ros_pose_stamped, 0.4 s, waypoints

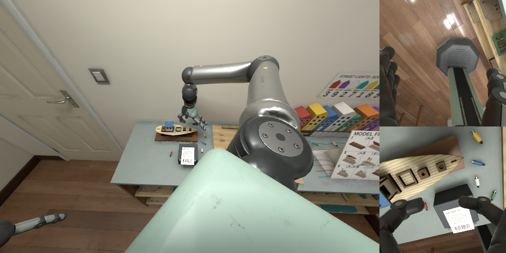R 443 -478 179, 0 1 -100, -93 -36 -1, 45, tips 0 -34 130, 23 101 130, 0 28 131, -23 103 129. L 432 222 303, 0 0 -100, 0 -100 0, 126, tips 0 76 145, 23 -74 147, 0 -74 147, -23 -74 147. Base. Head -51 49. Camera 104 -62 767, 41 -51 -75, -78 -63 0
right_pose: {position: {x: 0.4431, y: -0.4780, z: 0.1791}, orientation: {x: -0.825, y: 0.566, z: 0.002, w: 0.004}}
right_gripper: {position: 0.0447}
right_thumb: {thumb_x: 0.0000, thumb_y: -0.0340, thumb_z: 0.1301}
right_index: {index_x: 0.0230, index_y: 0.1012, index_z: 0.1305}
right_middle: {middle_x: 0.0000, middle_y: 0.0284, middle_z: 0.1306}
right_ring: {ring_x: -0.0230, ring_y: 0.1028, ring_z: 0.1286}
left_pose: {position: {x: 0.4316, y: 0.2217, z: 0.3031}, orientation: {x: 1.000, y: 0.000, z: -0.001, w: 0.000}}
left_gripper: {position: 0.1261}
left_thumb: {thumb_x: 0.0000, thumb_y: 0.0757, thumb_z: 0.1449}
left_index: {index_x: 0.0230, index_y: -0.0740, index_z: 0.1465}
left_middle: {middle_x: 0.0000, middle_y: -0.0740, middle_z: 0.1465}
left_ring: {ring_x: -0.0230, ring_y: -0.0740, ring_z: 0.1466}
base: {forward: 0.0000, left: 0.0000, turn_left: 0.000}
head: {pan: -0.889, tilt: 0.850}

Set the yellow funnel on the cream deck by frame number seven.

right_pose: {position: {x: 0.3524, y: -0.5234, z: 0.1663}, orientation: {x: -0.750, y: 0.662, z: 0.007, w: 0.003}}
right_gripper: {position: 0.0369}
right_thumb: {thumb_x: 0.0000, thumb_y: -0.0294, thumb_z: 0.1289}
right_index: {index_x: 0.0230, index_y: 0.1026, index_z: 0.1299}
right_middle: {middle_x: 0.0000, middle_y: 0.0258, middle_z: 0.1301}
right_ring: {ring_x: -0.0230, ring_y: 0.1024, ring_z: 0.1293}
left_pose: {position: {x: 0.4316, y: 0.2218, z: 0.3030}, orientation: {x: 1.000, y: 0.000, z: -0.001, w: 0.000}}
base: {forward: 0.0001, left: 0.0001, turn_left: 0.000}
head: {pan: -0.887, tilt: 0.850}
